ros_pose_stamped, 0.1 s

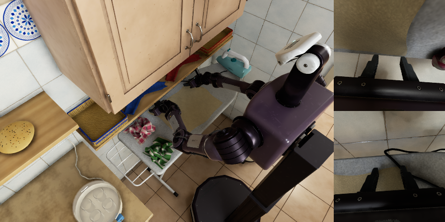R 729 -207 905, 70 10 -71, 14 -99 0, 46. L 701 117 905, 70 10 -71, -14 99 0, 46. Base. Camera -73 606 2140, 46 -36 -81, -63 -78 -2
right_pose: {position: {x: 0.7285, y: -0.2073, z: 0.9046}, orientation: {x: -0.921, y: -0.067, z: -0.382, w: 0.028}}
right_gripper: {position: 0.0461}
left_pose: {position: {x: 0.7014, y: 0.1171, z: 0.9048}, orientation: {x: -0.064, y: 0.921, z: 0.027, w: 0.382}}
left_gripper: {position: 0.0457}
base: {forward: 0.0000, left: 0.0000, turn_left: 0.000}

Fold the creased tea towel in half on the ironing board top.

right_pose: {position: {x: 0.7317, y: -0.2064, z: 0.8972}, orientation: {x: -0.921, y: -0.066, z: -0.382, w: 0.027}}
left_pose: {position: {x: 0.7054, y: 0.1172, z: 0.8969}, orientation: {x: -0.064, y: 0.922, z: 0.027, w: 0.382}}
